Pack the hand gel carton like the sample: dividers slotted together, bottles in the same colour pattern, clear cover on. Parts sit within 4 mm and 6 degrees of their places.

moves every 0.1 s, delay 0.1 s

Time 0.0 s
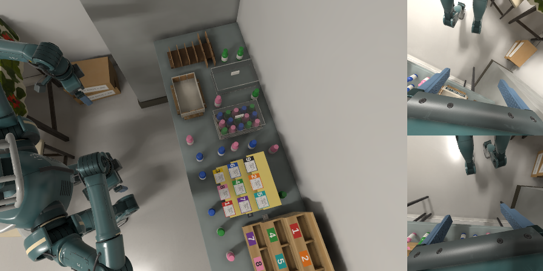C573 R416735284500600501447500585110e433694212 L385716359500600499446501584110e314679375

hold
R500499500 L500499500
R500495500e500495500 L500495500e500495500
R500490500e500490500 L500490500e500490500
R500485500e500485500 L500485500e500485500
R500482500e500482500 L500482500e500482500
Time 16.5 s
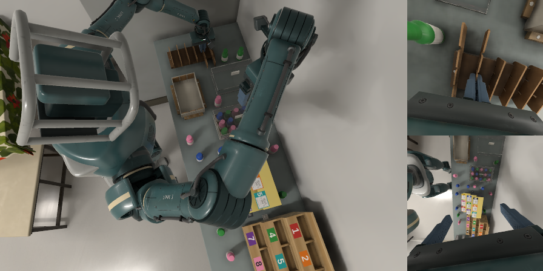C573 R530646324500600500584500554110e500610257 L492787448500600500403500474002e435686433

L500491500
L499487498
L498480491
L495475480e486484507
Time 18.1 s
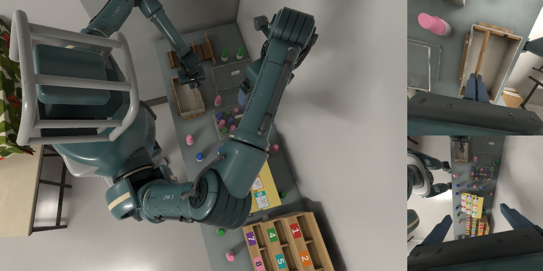C573 R530646324500600500584500554110e500610257 L481775389500600500403500474002e435679434

hold
hold
hold
L497503499
L495506498
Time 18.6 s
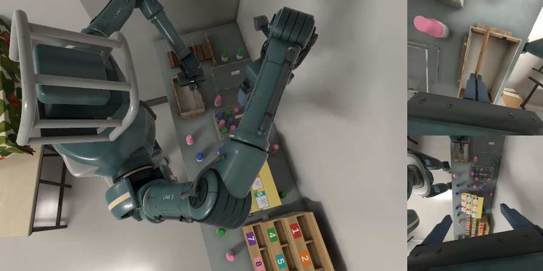C573 R530646324500600500584500554110e500610257 L480776389500600500403500474002e436680433

L496512498
L499517500
L500522500
L500523500
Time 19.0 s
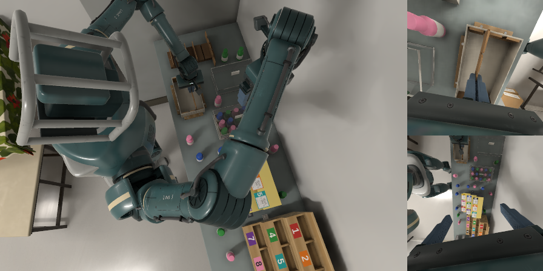C573 R530646324500600500584500554110e500610257 L479782388500600500403500474002e437684432

L500519500e507509495
L500512500500499500511
L501505500
L500502500
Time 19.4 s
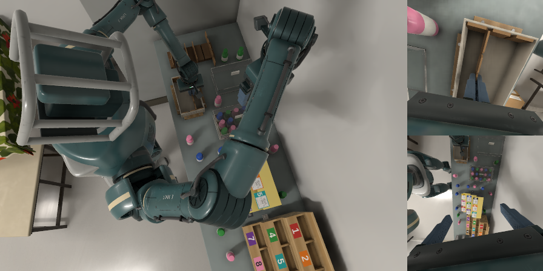C573 R530646324500600500584500554110e500610257 L479788388500600500403500474003e439687431

hold
L500499500
L500494500
L500486501
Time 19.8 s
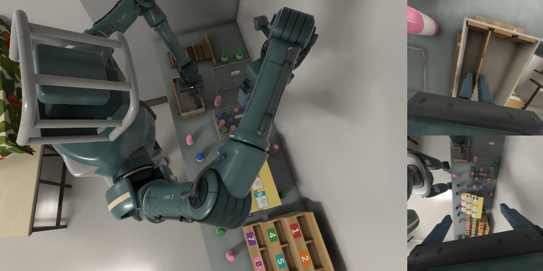C573 R530646324500600500584500554110e500610257 L479789388500600500404500474013e439687431

L501476503
L503469508
L508471523
L514479537500501500506
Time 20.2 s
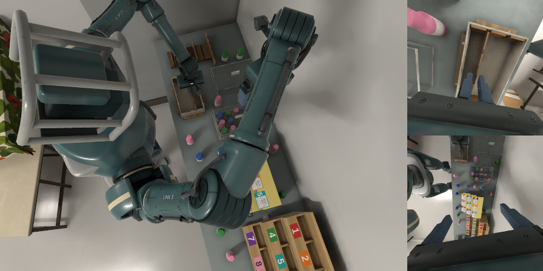C573 R530646324500600500584500554110e500610257 L480780390500600500404500473013e436682433

L519489549
L521495555500500500500
L521499557e498497501
L522500557
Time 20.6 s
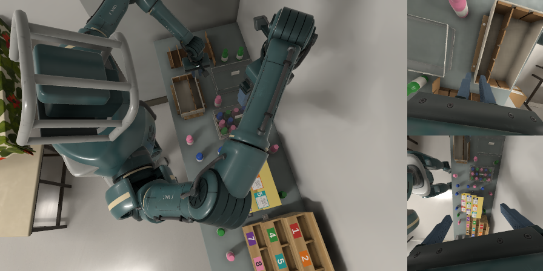C573 R530646324500600500584500554110e500610257 L487774408500600500403500474019e430678436

L523500557
L522501556
L520502554
L519502551
